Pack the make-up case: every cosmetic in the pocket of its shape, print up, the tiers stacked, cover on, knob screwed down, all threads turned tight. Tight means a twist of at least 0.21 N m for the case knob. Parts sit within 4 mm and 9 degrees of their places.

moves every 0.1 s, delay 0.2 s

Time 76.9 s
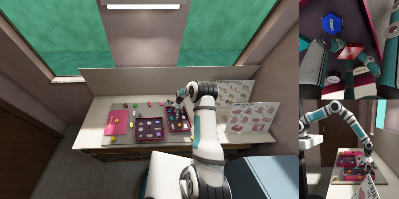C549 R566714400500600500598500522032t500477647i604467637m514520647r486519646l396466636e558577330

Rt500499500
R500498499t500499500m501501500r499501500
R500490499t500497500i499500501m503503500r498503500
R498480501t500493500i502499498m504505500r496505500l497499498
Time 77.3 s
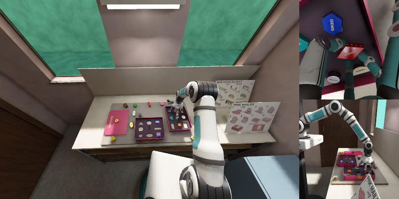C549 R566714400500600500598500522034t500476647i604467637m515521647r486520647l396466636e558577330

R491472507t500491499i506498495m505507499r494508500l494498496
R483470514m503505499r495506500l493498495
R472479524500501500500i505498496r497503500l495499496
R462492532i504499497m501501500l497499497
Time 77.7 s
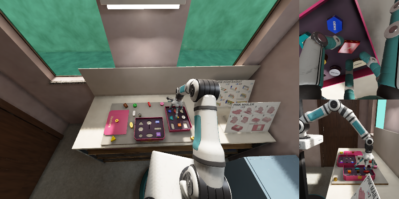C549 R563705402500600500598500522048t500468647i605466636m519526647r482526646l392464633e556573328

R457499536500501500500i504499497
R457499536500502500500i504499496
R462499532i504498496l499500499
R469499526501501501500
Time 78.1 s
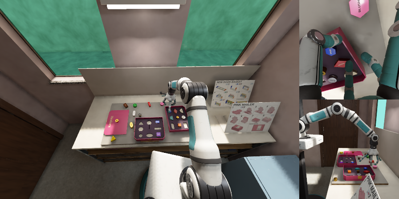C549 R546702417500600499598500520053t500466646i609465633m520528646r480528646l388463630e548580331

R480499516i502499498
R490498508
hold
hold
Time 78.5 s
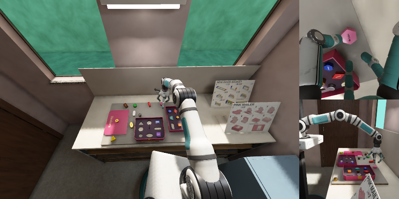C549 R534702427500600500598500519053t500466646i613463629m520528646r480528646l388463629e542592336

hold
R501506499
R501514500
R501520500
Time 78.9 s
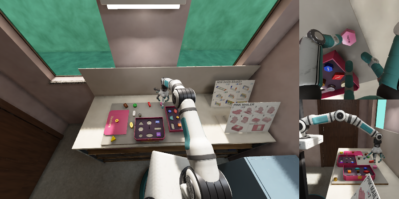C549 R534703428500600500598500519053t500466646i613463629m520528646r480528646l388463629e541594336

R501521499
R501521498
R501518499
R500513499
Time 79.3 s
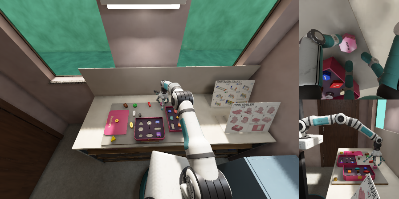C549 R534713428500600500598500519053t500466646i613463629m520528646r480528646l388463629e541601338

R500508499
R501503499
hold
hold
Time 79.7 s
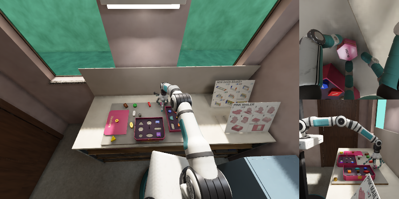C549 R534717428500600500598500519053t500466646i613463629m520528646r480528646l388463629e541605338

hold
R501499498t500503500m498498500r502497500
R501499497t500505500m497496500r503496500
R501499497
R501499498t500505500m497496500r503496500
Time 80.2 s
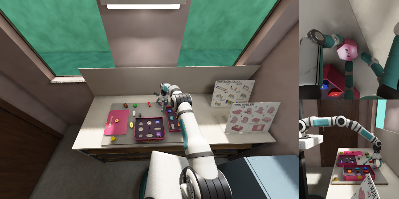C549 R534717427500600500598500519050t500467646i613463629m520527646r480527647l388463629e541605338

Rt500504500m497496500r503496500
Rt500505500m497496500r503496500
Rt500499500m501500500r501498500
R500497499t500503499i498501502m499498499r502498499l502501502
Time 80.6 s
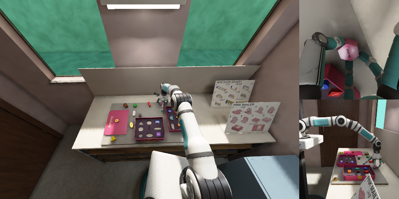C549 R534717427500600500598500519040t500472647i613463629m517523647r483522647l388463629e541604338

R498487498500499500500t500503498i495502504l504501504
R495475494500497500500t500505499i494502505m497497499l506502505
R487465482500491500500i494502505
R478462468500485500500t500504499r502497499l502501502
R469472457500480500500i497501503l503501502
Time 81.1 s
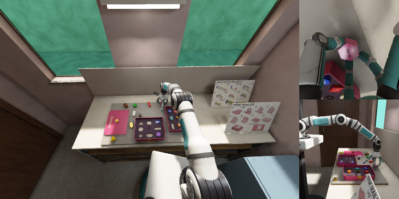C549 R532710425500600500597500523040t500473647i608465633m517523647r484522647l392465633e540593336

R463488449500476500500
R461498446499474500500i498501501l502500501
R461499446499473500500i499500500l501500501
R461499445500473500500
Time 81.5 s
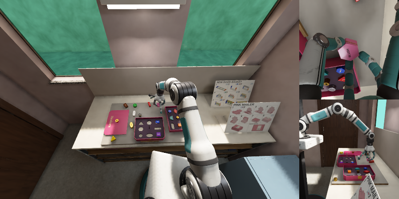C549 R519701409500600501587500549040t500473647i605466636m517523647r484522647l395466636e534576329

R462499445500474500500i500499500
R462499446499474500500
R461499446499474500500
R461499446499474500500
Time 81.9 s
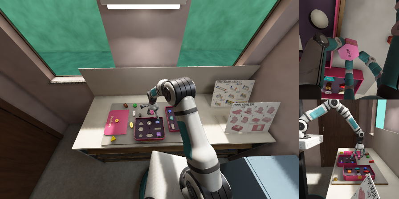C549 R502701385500600501560499580040t500473647i604466636m517523647r484522647l396466636e525564319

R463499448499475501500
R469501456499479501500
R476504466500484500500
R486505480500490500500
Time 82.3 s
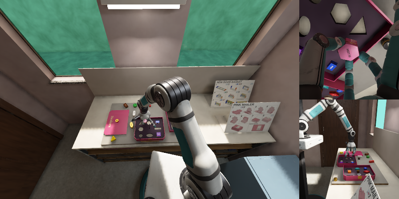C549 R484701362500600500524499597040t500473647i604466637m517523647r484522647l396466637e516557308

R495504492
R500502498
hold
hold
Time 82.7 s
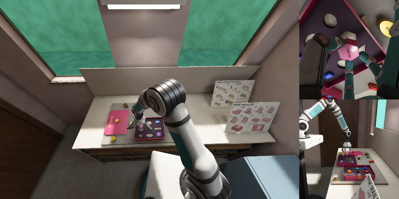C549 R477704353501600501508499600040t500473647i604466637m517523647r484522647l396466637e511557305

hold
R501503499
R502507499
R502511499
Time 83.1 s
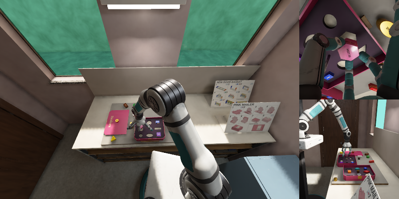C549 R477705353500600500508500600040t500473647i604466637m517523647r484522647l396466637e510557305

R501512499
R501512499
R501511499
R501509499
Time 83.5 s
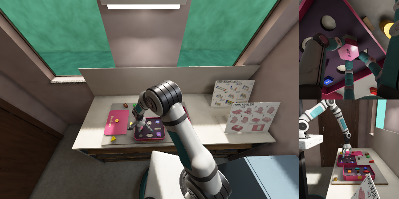C549 R478710353500600500508500600040t500473647i604466637m517523647r484522647l396466637e509561308

R501507499
R500504499
R500502499
hold
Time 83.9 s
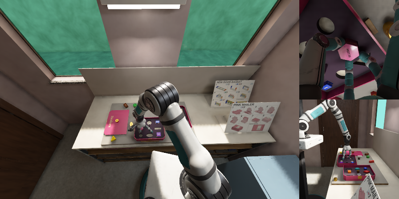C549 R478714353500600500508500600040t500473647i604466637m517523647r484522647l396466637e508564309

hold
R501499499
hold
Rt500503499i500501500m498497499r501498499
Rt500501500i500501500m499499500r500499500
R501500499t500499500i500499500m500501500r500501500
Ri500499500r500501500
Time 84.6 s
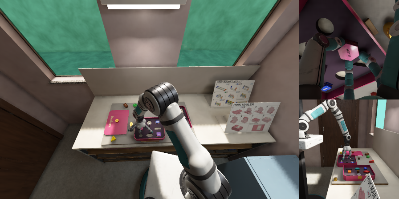C549 R478714353500600500508500600040t500473647i603466637m517523647r484522647l396466637e508564310

Rt500499500m501501500r500501500
Rt500499500m501501500r499501500
R500497499t500496500m502503500r498503500
R500489499t500492500i503500498m505506500r495507500l497499498
R501479499t500491499i506499495m505507499r495507499l494498495
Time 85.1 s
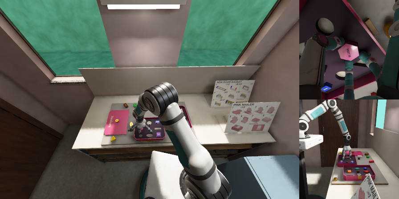C549 R478714353500600500508500600042t500471647i604465637m517524647r483523647l396466637e508564310

R500465499t500495499i507499494m503504499l493498494
R496456500500498500500i506498495r498502500
R485458505500493500500i504499496l496499496
R473467510500488500500
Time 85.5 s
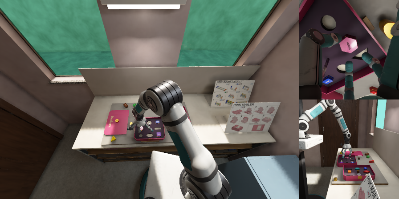C549 R477706352500600500508500600058t500463647i608465633m522530647r479530647l391465633e510558306

R462484514499484500500
R457501515499481500500i502499498
R465515512500484500500i502499498
R477521507501490501500
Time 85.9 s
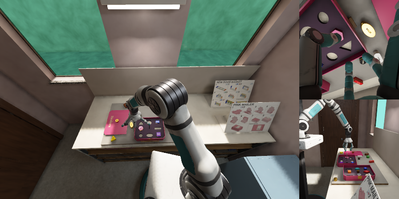C549 R466692357500600500491500600059t500463646i609465633m522530646r478530647l388464630e509555302

R490517503501495501500i504499496
R498509500i504499496
R501503499
Ri503499498
